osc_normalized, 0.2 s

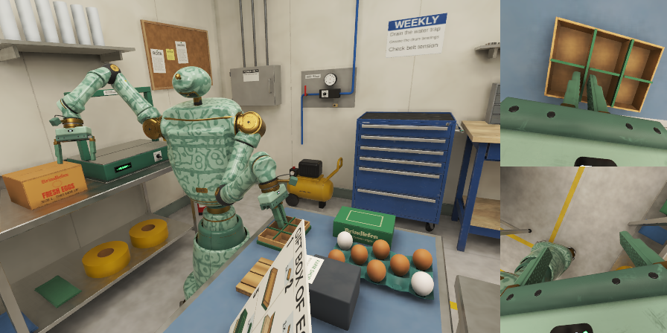R 436 -364 247, 29 15 -94, 43 -90 -1, 110. L 389 424 29, 10 32 -94, 96 -29 0, 13. Base. Camera 1186 586 501, -90 -30 -31, -30 95 -6

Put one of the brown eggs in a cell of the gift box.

[0.000, 0.000, 0.000, 0.000, 0.000, 0.000, -1.00, 0.002, 0.000, 0.054, 0.000, 0.000, 0.000, 0.76, 0.000, 0.000, 0.000]
